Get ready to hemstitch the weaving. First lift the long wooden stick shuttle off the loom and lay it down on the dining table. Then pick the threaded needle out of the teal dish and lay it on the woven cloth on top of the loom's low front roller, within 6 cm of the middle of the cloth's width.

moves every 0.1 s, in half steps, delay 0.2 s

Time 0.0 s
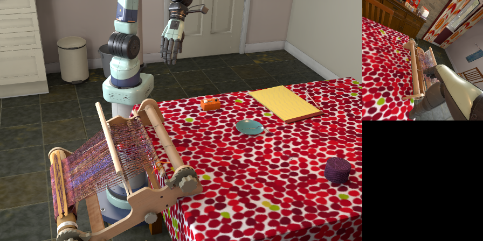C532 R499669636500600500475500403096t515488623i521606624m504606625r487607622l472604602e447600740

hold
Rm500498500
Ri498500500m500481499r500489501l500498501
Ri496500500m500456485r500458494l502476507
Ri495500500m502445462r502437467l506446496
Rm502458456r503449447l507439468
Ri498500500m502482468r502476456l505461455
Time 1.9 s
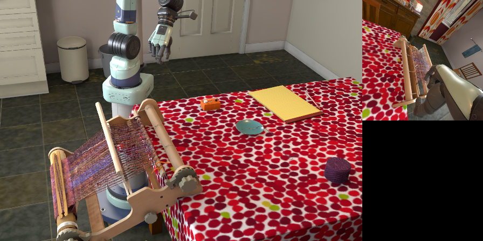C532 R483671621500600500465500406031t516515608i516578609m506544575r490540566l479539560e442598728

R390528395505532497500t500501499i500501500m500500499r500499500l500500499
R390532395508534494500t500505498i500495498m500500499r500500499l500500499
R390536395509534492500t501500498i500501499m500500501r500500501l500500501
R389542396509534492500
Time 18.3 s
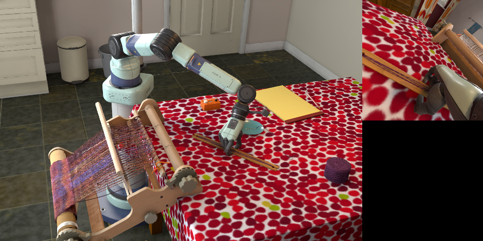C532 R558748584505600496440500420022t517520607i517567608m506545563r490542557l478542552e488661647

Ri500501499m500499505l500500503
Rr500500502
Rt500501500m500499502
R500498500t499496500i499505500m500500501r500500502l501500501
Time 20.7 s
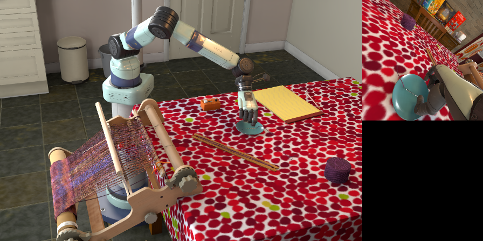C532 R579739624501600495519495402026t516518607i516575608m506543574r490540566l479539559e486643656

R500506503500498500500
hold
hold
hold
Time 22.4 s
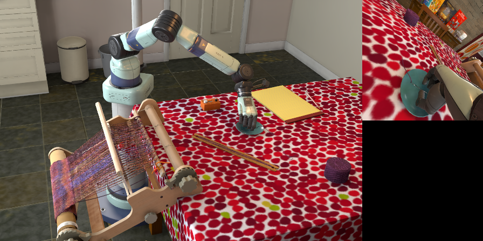C532 R579746625501600495517495402006t518531606i518562608m506543574r490540566l478539560e489646656

R500512500i500501500r500500501
R500510500r500500501l500500501
R500500500t500500501m500500501r500500501
Ri499502501
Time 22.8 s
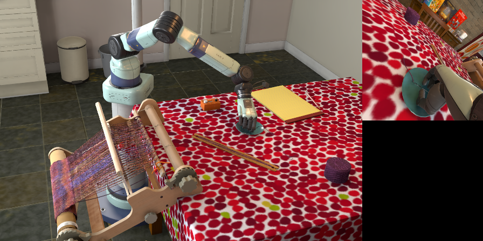C532 R579747626501600495517495402004t517533605i518560607m506544574r490540566l479539559e490647656

hold
Rt500499502
hold
hold
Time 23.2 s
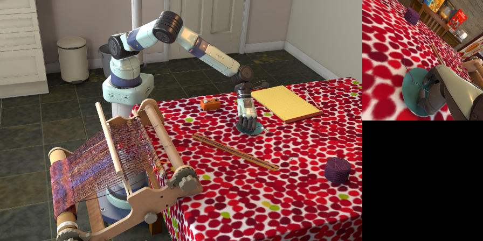C532 R579747626501600495517495402005t517533606i518561608m506544574r490540566l479539560e490646656

Rt500504501i500495500
Rt500504500i501495500
Rt500504500i501495500
Ri501495500
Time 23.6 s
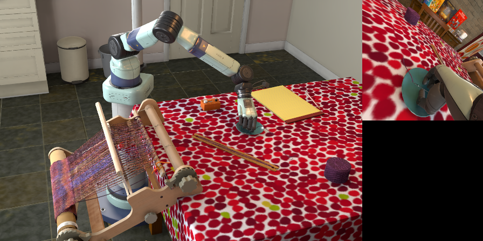C532 R579747626501600495517495402002t517535607i518560608m506544574r490540566l479539560e490646656

Ri500495500
Rt500501500i500495500
Rt500502500
Rt500503500
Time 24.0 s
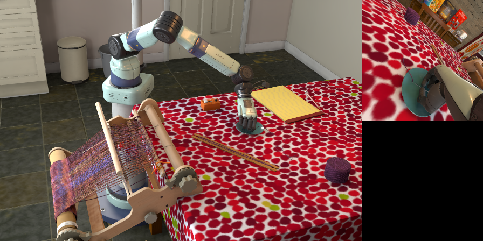C532 R579747626501600495517495402000t517538606i519554608m506544574r490540566l479539560e490646656

Rt500504500
R500504500t500500499i500499499
Rt501502498i501496498m500500498r500500498l500500498
Rt501503498m500500497r500500497l501500497
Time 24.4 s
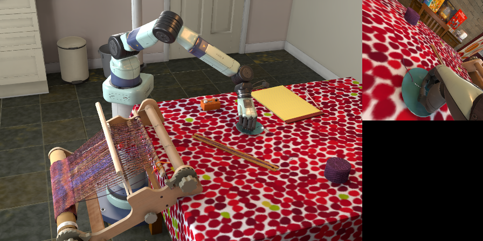C532 R579747626501600495517495402000t517539607i519552608m506544574r490540566l479539560e490646656

R500502500m500500497
Rm500500497r500500497l501501497
Rm500500497r500500497
hold
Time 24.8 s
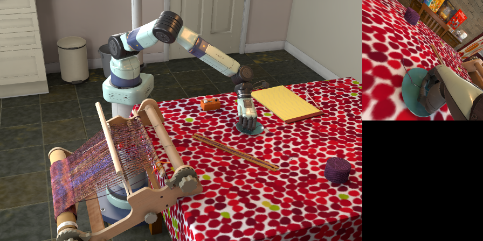C532 R579747625501600495517495402000t518539606i520552608m506544571r490540563l479539557e490646656

Rm500500497r500500497l500500498
hold
Rm500500497r500501498l500501498
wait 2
R500494500m500501498r500501499
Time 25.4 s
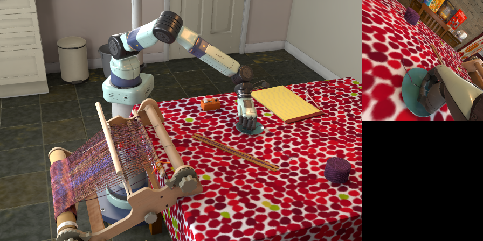C532 R579747625501600495517495402000t518539606i520552608m506544566r490541559l479541553e490646656

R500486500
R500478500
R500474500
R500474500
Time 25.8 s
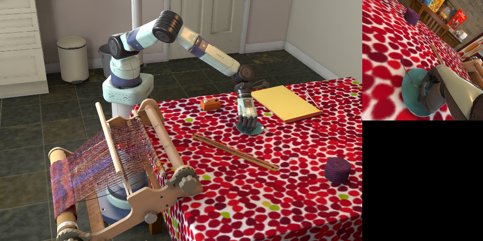C532 R579746625501600495517495402000t518539606i520552608m506545564r490542558l479541553e490646657

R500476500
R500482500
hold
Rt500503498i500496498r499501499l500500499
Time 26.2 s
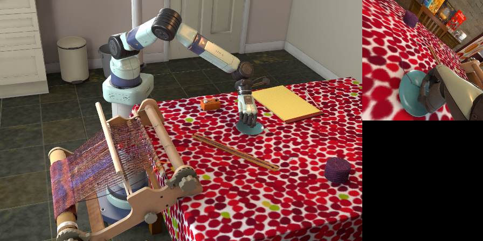C532 R579742625501600495517495402000t518539606i520551607m506545564r490542558l479541553e488644657

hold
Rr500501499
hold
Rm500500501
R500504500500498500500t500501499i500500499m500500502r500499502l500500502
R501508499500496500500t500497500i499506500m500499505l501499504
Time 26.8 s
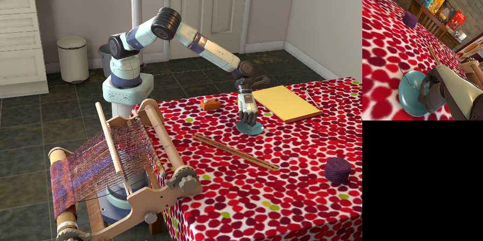C532 R579741625501600495517495402000t517539606i519550607m506545564r490543557l478541552e488643657

R501512499500494500500t500494501i499510500m500499508r500499505l501498507
R501514499500492500500t500494502i499509501
R501514499500492500500t500496501m500500505l500499504
R501514499500492500500t500498500r500500502
R501514499500494500500r500500502
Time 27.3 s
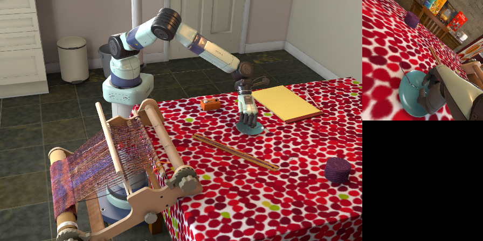C532 R579743625501600495520495402003t517534607i518560608m507543572r490541562l479539558e488644657

R501514499500494500500
R501514499r500500502
R501514499
R501514499r500499501
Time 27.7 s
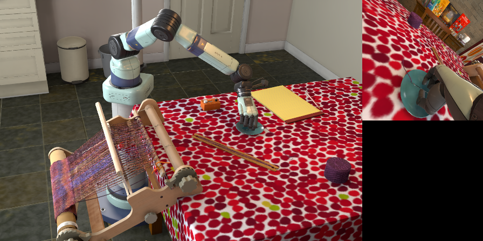C532 R580745625501600495523495403005t517533607i518561608m507544574r490541564l479539560e488645656

R500512500r500499501
R500512500
R500500500
hold
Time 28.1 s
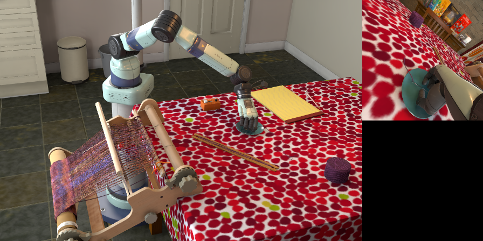C532 R580747625501600495524495403005t517533606i518561608m507544574r490540566l479539560e489646656

hold
hold
hold
hold
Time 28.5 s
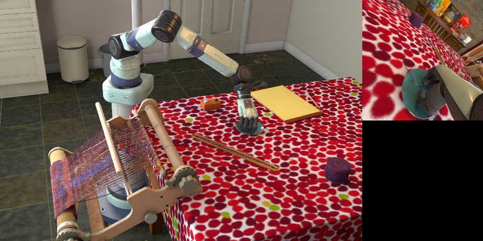C532 R580747625501600495524495403005t517533606i518561608m507544574r490540566l479539560e489646656

Rt500502501i500497500
Rt500505500i500495500
Ri500495500
Ri501495500
Ri501495500
Rt500501500i501495500
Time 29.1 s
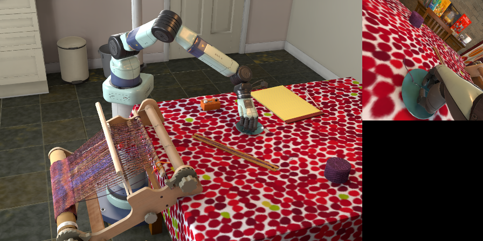C532 R580747625501600495524495403000t517537606i518556608m507544574r490540566l479539560e489646656

R500502500t500502500
Rt500503500
R500504500t500504500
Rt500501499i500498499
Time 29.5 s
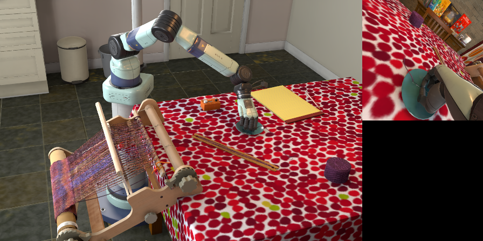C532 R580747625501600495524495403000t517538607i519552608m507544574r490540566l479539560e489646656

Rt501503497i501496497m500500498r500500498l500501498
Ri501495497m500500497r500500497l501500497
Rm500500497l501500497
Ri500496498m500500497r500500497l501500497
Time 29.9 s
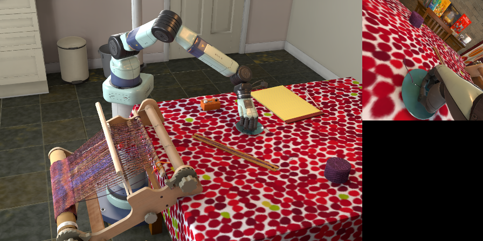C532 R580747625501600495524495403000t517539606i520551608m507544573r490540565l479539559e489646656

Rm500500497r500500497
R499502501
Rm500500497r500500497l500500498
hold
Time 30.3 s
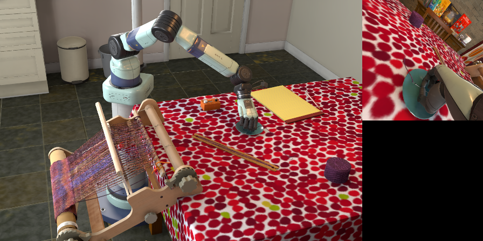C532 R580747625501600495524495403000t518538606i519551607m507544569r490540561l479539555e489646656

Rm500500497r500501498l500501498
hold
R500496500
R500488500t500504499m500501499r499501499l500501499
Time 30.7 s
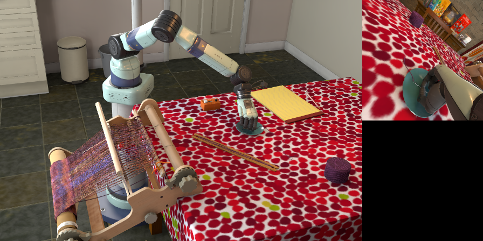C532 R580747625501600495524495403000t518538606i519551607m507544565r491541559l479540553e489646656

R500480500
R500474500
R500474500
R500474500
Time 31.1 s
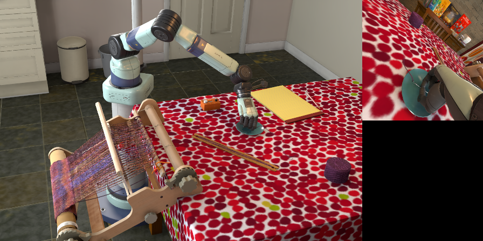C532 R580745625501600495524495403000t517538606i519551608m507545564r490541558l479541552e488644656

R500480500
hold
hold
hold
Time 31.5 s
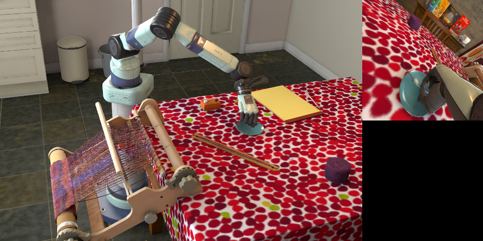C532 R580742625501600495524495403000t517538606i519551608m507545564r490541558l478541552e487643657

hold
R491482498
R483464495
R467438492
R454420489
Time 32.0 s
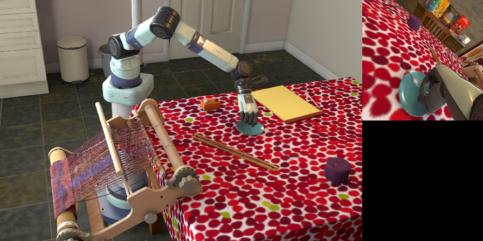C532 R579740625501600495524495403000t517538606i519551608m507545564r490541558l478541552e486641657

R435404485e423430509
R421394481e407424514
R409392479500502500500e398422519
R401396476500504500500
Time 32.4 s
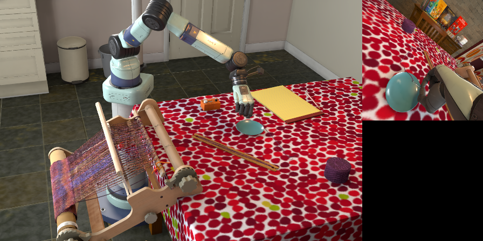C532 R570726623501600495524495403000t517538606i519551608m507545564r490541558l478541552e476631659

R392402474500506500500
R385410473501506501500
R378420469501508501500
R375428469501510501500
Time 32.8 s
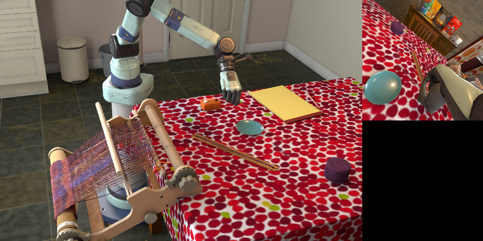C532 R554710619501600494522494403000t517538606i519551608m507545564r490541558l478541552e459619664

R370436465500512500500e403446561
R368442465500512500500
R363450464500512500500
R363456464500512500500
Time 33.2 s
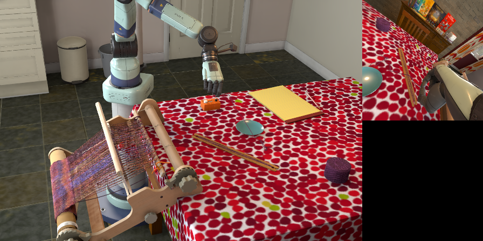C532 R534700614501600495516495401000t517538606i519551608m507545564r490541558l478541552e444610674

R362464463501512501500
R359468463501512501500
R357474462501512501500e452474578
R357478462500514500500e461478575
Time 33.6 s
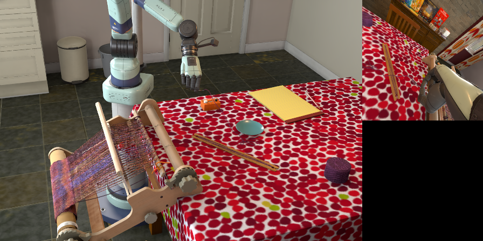C532 R513693609501600495510495401000t517538606i519551608m507545564r490541558l478541552e434604687

R357484462499514501500e469482568
R357486462499514501500
R357490462499514501500
R357492462500514500500
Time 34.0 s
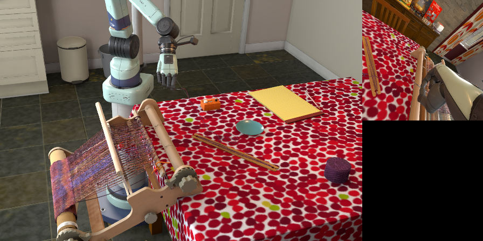C532 R490690603500600495503495400000t517538606i519551608m507545564r490541558l478541552e428600698

R356496460500514500500
R356496460500514500500
R356498460500514500500
R355500462500514500500e471502506
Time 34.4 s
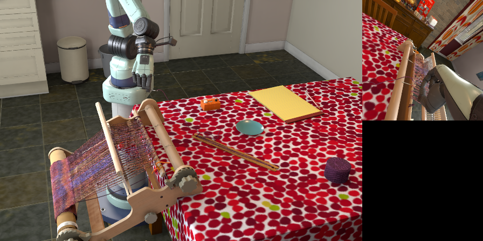C532 R468689597500600495495495400000t517538606i519551608m507545564r490541558l478541552e426599705

R356504460501514499500
R353508461503514497500
R354512459504514493500
R354516459505512488500
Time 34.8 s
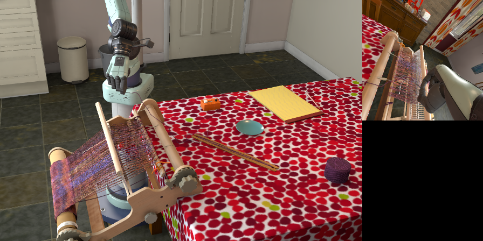C532 R445690591500600496488496401000t517538606i519551608m507545564r490541558l478541552e421600705

R354520459505512486500
R356526460507512483500e396538467
R359536460507510483500
R362548460509510481500
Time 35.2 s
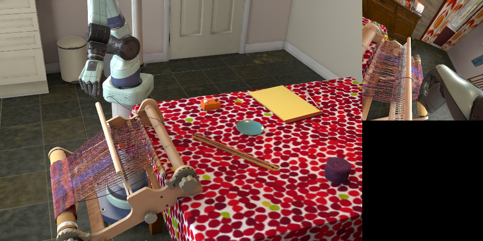C532 R423693585507600498481500402000t517538606i519551608m507545564r490541558l478541552e409604701

R370564462509510481500
R380582463507510480500
R394598465507506480500
R404612466507504480500
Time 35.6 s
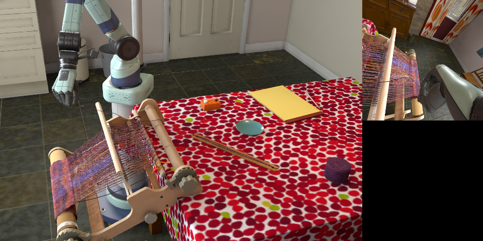C532 R403701579518598502476507403000t517538606i519551608m507545564r490541558l478541552e391613694

R419622468507502480500e401602449
R430630470507502483500e409608449
R450638469506500484500e422610447
R471640466505500486500
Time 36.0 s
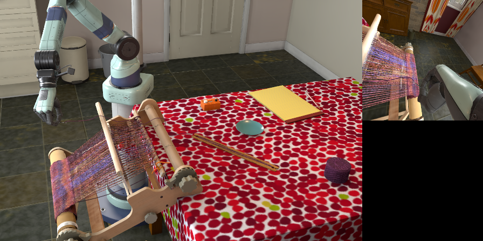C532 R389719574529596506476513404000t517538606i519551608m507545564r490541558l478541552e376628687

R496634453503500487500
R518622438
R534600423501500496500
R543582415
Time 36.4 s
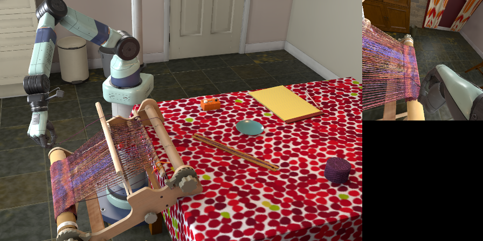C532 R387740568536593508477518404000t517538606i519551608m507545564r490541558l478541552e368644676

R544562414
R545548417
R541538424
R537530431
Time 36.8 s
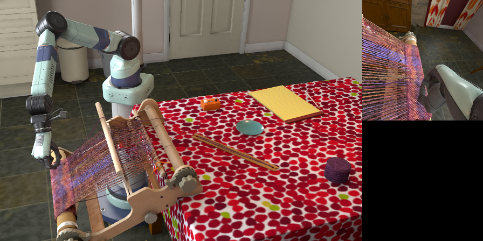C532 R393751555537593509477518404000t517538606i519551608m507545564r490541558l478541552e372655662

R530524442
R525518450
R520514462
R515510471
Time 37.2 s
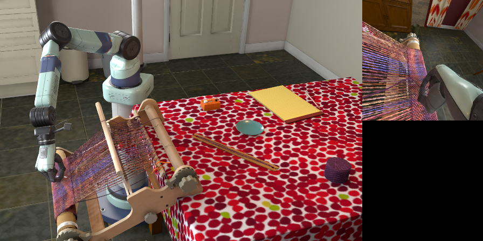C532 R398755545536593509477518404000t517538606i519551608m507545564r490541558l478541552e377661653

R510506482
hold
hold
hold
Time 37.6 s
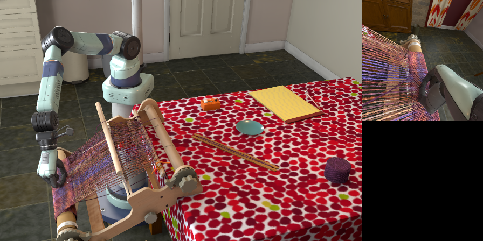C532 R400757541536593509477518404000t517538606i519551608m507545564r490541558l478541552e379664650

hold
hold
hold
hold
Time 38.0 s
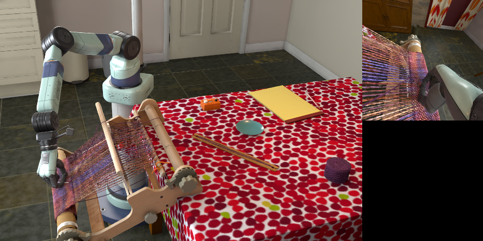C532 R400757541536593509477518404000t517538606i519551608m507545564r490541558l478541552e379664650

hold
hold
hold
Rt500504498i501497498r500501499
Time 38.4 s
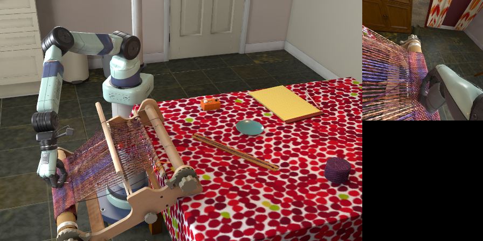C532 R400757541536593509477518404000t517538606i519551608m507545564r490541558l478541552e379664650

Rt500502499i500498499r500501500
Rt500499500i500501500r500499500
Rt500497500i499503500r500499500
Rt500495500i499505500
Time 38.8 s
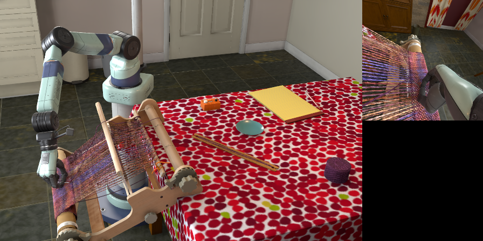C532 R400757541536593509477518404000t517538606i519551608m507545564r490542558l478541552e379664650

Rt500495500
Ri500503501
Rt500497501i500502501
Ri500502501
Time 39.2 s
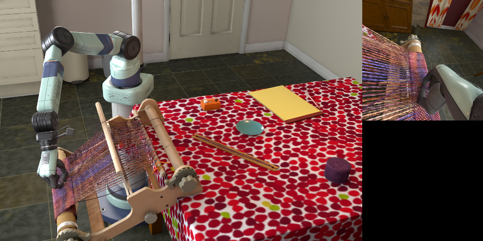C532 R400757541536593509477518404001t517534606i519555607m507545564r490541557l478541552e379664650

Rt500498501
hold
Ri499502500
hold
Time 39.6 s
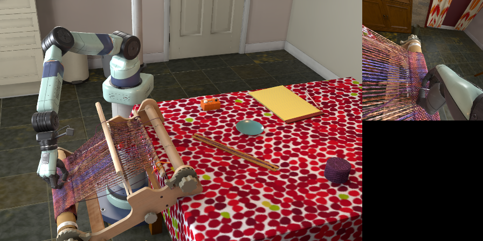C532 R400757541536593509477518404003t517533606i519556608m507545564r490541557l478541552e379664650

hold
Ri500499500
Rt501500500i500501500m499499510r500499509l500498508
Ri500500499m499500508r500499506l500498505
